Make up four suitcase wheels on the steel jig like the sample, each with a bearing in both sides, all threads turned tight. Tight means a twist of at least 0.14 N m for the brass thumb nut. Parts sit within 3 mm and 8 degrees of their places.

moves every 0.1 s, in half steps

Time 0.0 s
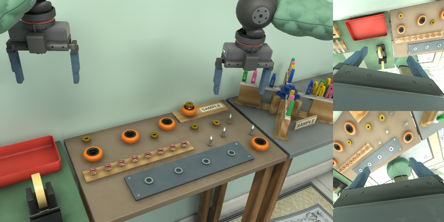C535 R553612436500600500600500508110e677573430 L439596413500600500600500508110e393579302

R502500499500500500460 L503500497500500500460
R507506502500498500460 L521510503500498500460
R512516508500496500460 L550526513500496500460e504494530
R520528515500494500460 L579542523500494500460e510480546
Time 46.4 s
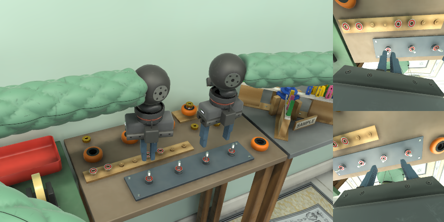C535 R542645428500600500589500545066e666592436 L495645410500600500598500521010e398580330

R592480543 L470480589500482500540e517478540
R603500547 L465506599498484501540e519484549
R606504547 L463514603500484503540e520492553
R603508547 L465518602501482502526e522490552
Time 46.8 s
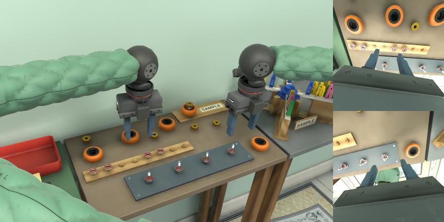C535 R563644438500600500589500545066e686591431 L487646430500600499595501532050e401576339

R599518545 L465524599503482500500e523494553
R591540542 L467536592503482500500e523500553
R576558536 L473548577501484502500e522506552
R548568520 L483556548501488502500
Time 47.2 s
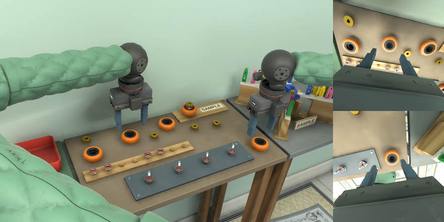C535 R579653446500600500589500545066e702596426 L481653448500600499590500543066e405576348

R523558509 L492554522
R504532499 L500532503
hold
hold
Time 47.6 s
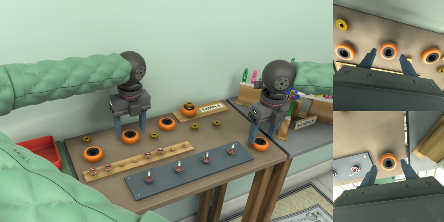C535 R581659447500600500589500545066e704600425 L480659449500600500589500545066e406578351

R503502497
L502502499
R502502499
hold
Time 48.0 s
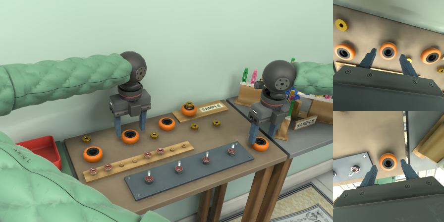C535 R581659447500600500589500545066e705600425 L480659449499600500590500545066e406578351

L500500497
R502502499
hold
L502500499
hold
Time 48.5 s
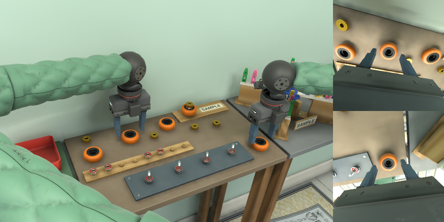C535 R581659447500600500589500545066e705600425 L480659449500600500590500545066e406578351

R500508497 L502508499
R500524497 L503524500
R502534499 L503534500
R502532499 L502532499
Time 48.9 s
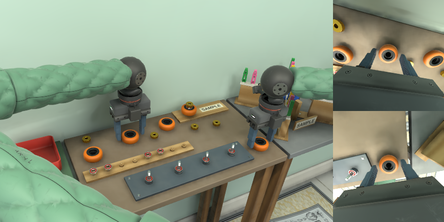C535 R581664447500600500589500545066e704602425 L480664449499600500590500545066e406580352

R503522497 L500520497
L500510497
hold
hold
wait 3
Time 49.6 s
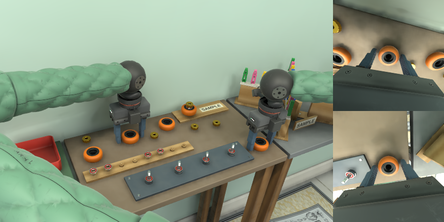C535 R581666447500600500589500545066e704604425 L480666449500600500590500545066e406581352

R502500499 L504498499e505490506
Le505490506
hold
hold
hold
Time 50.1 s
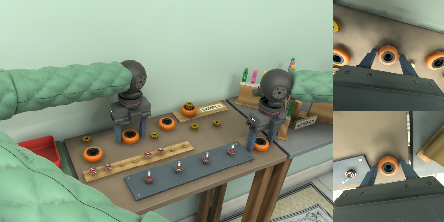C535 R581666447500600500589500545066e704604425 L480666449500600500590500545066e406580352

R502500499501500502472 L502500499500500500472
hold
hold
hold
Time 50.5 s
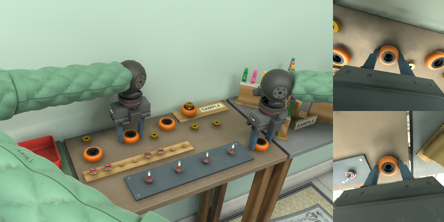C535 R581666447500600500589500545052e705604425 L480666449500600500590500545053e406580352

hold
hold
R502498499 L502494499
R502476499 L503462497
R500450497 L506430492
